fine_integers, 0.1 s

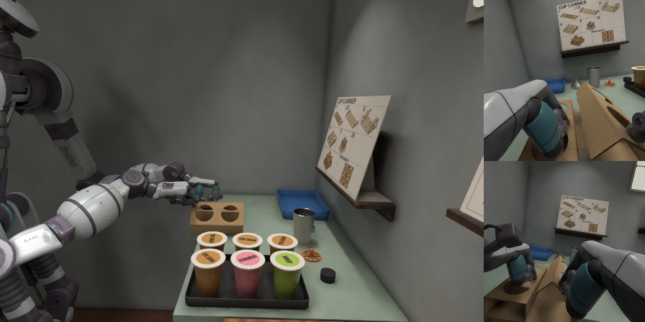R 635 65 916, 51 36 -78, 86 -22 46, 0, tips 29 54 100, 26 58 153, 8 54 93. L 719 168 868, 37 -38 -85, -93 -21 -32, 0, tips 30 -54 100, 26 -59 153, 8 -55 93. Base. Camera 764 -991 1335, 6 97 -22, 100 -6 2
63452,6481,91606,21750,19215,10146,0,2945,5375,10003,2603,5836,15314,817,5436,9337,71894,16837,86826,22482,-19526,8585,0,2961,-5359,10010,2587,-5928,15337,815,-5473,9340,0,0,0

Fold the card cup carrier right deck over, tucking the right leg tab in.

63786,7953,88923,21088,19660,10294,0,3016,5436,9986,2595,5680,15233,809,5414,9377,71858,16734,85306,22500,-19470,8255,0,3025,-5461,10014,2590,-5481,15170,817,-5473,9331,-4,-1,0
